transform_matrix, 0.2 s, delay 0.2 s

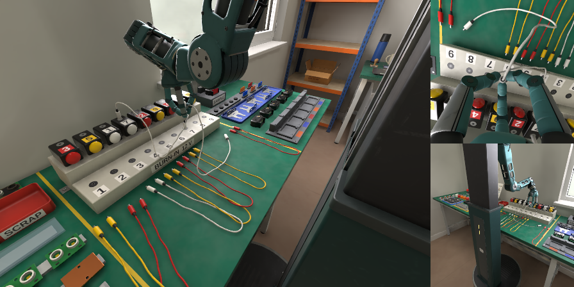R 394 -119 146, -14 -6 -99, 23 97 -9, 11, tips 0 -12 152, 12 7 152, -13 8 152. Base. Camera -43 304 442, 48 -66 -58, -80 -60 2
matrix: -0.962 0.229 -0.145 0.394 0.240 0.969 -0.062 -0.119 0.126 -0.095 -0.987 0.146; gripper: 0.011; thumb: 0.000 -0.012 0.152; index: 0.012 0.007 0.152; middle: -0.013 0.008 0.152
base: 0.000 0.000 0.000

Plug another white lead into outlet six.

matrix: -0.974 0.144 -0.173 0.424 0.158 0.985 -0.069 -0.104 0.160 -0.095 -0.983 0.085; gripper: 0.000; thumb: 0.000 -0.009 0.150; index: 0.008 0.004 0.150; middle: -0.011 0.007 0.151
